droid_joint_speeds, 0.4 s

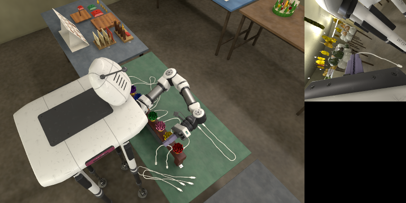R joints -15 102 70 122 -5 71 124, 273 -289 1278, -98 -2 -19, 13 67 -74, 2. Torso joints 681. Base. Camera -8 -602 2248, 32 47 -82, 81 -58 -2

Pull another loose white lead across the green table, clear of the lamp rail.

[0.00, 0.00, 0.00, 0.00, 0.00, 0.00, 0.00, 1.00, 0.000, 0.000, 0.000, 0.000]
